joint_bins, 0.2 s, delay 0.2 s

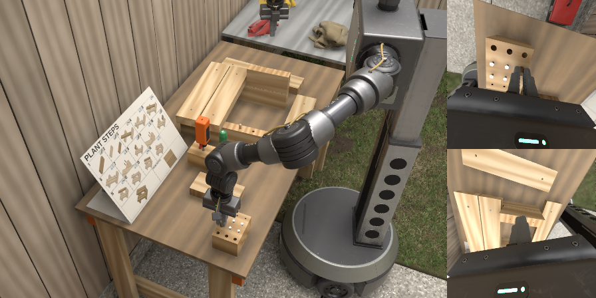R joints 119 44 -116 129 -73 13 70, 423 -289 315, 0 0 -100, -97 -23 0, 0. L joints 89 58 -123 81 -56 4 11, 489 533 96, 0 0 -100, 97 -24 0, 8. Torso joints 802. Base. Camera 319 1454 1338, 13 -70 -70, -98 -17 0

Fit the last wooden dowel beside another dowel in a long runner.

129 128 128 128 128 129 128 1 151 132 127 158 111 125 150 0 127 128 128 128
